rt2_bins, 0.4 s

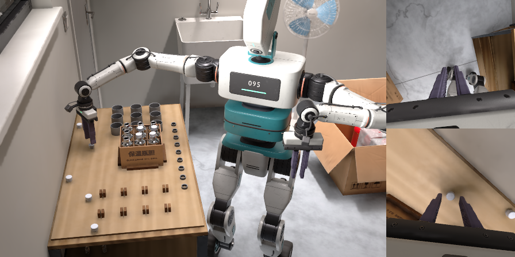R 268 -735 64, 0 0 -100, -50 -87 0, 48. L 363 239 206, 0 0 -100, 36 -93 0, 20. Base. Camera 1655 373 1145, -79 -33 -51, -39 92 0

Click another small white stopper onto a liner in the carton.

0 127 128 105 128 128 128 158 128 128 128 128 128 128 216 128 128 128
